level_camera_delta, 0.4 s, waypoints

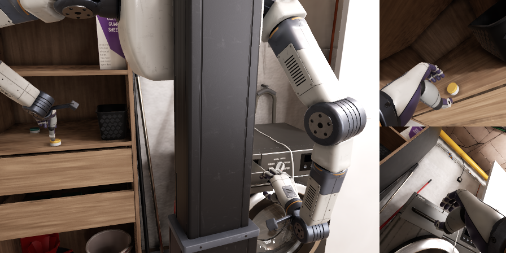R 258 440 873, -24 38 89, -10 -92 37, 40, tips 15 19 124, 21 74 125, 4 74 125, -13 74 122, -27 77 109. L -524 295 1032, -15 92 37, 35 40 -85, 60, tips 15 -10 124, 21 -84 125, 4 -84 125, -12 -85 122, -27 -83 111. Base. Camera 1263, 0 26 97, 100 0 0

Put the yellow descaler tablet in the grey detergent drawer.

R500500500500500500501t500500500i500500500m500500500r500500500l500500500 L492528520476499491499t500500500i500500500m500500500r500500500l499497498 B500500500
